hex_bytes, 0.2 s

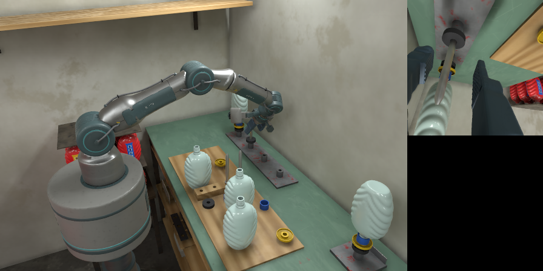R 183 722 1326, -35 79 50, -88 -9 -47, 62. Base. Camera 867, -2 49 87, 100 5 0

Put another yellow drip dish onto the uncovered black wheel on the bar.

7E19C87818377E289038F800800800
